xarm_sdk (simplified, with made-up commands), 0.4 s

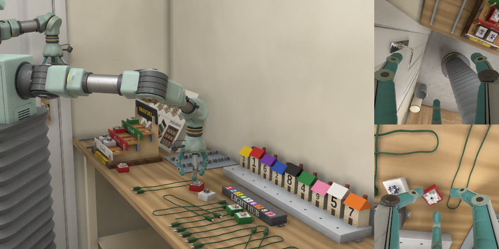R 265 -661 55, 0 4 -100, 94 35 2, 62, tips 0 -39 147, 33 19 146, -34 20 147. L 614 69 340, 0 0 -100, 0 -100 0, 142, tips 0 82 147, 71 -41 147, -71 -41 147. Base. Camera -1396 -1044 666, 94 23 -24, 24 -97 1
right.set_servo_cartesian([265.3, -661.5, 55.1, 179.0, -1.8, 110.5])
right.set_gripper_position(369)
right.move_thumb(0.0, -39.1, 146.6)
right.move_index(33.2, 19.0, 146.4)
right.move_middle(-33.8, 19.8, 147.0)
left.set_servo_cartesian([613.8, 69.1, 340.2, -179.9, 0.1, 0.0])
left.set_gripper_position(850)
left.move_thumb(0.0, 82.0, 146.6)
left.move_index(71.1, -41.0, 146.5)
left.move_middle(-71.1, -41.1, 146.5)
base.move(0.0, 0.0, 0.0)

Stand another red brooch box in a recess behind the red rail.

right.set_servo_cartesian([266.5, -660.8, 53.1, 179.1, -1.7, 110.5])
right.move_thumb(0.0, -39.8, 146.5)
right.move_index(33.2, 19.2, 146.3)
right.move_middle(-34.3, 19.8, 147.0)
left.set_servo_cartesian([613.7, 69.2, 339.9, -180.0, 0.1, 0.0])
base.move(0.0, 0.1, 0.0)
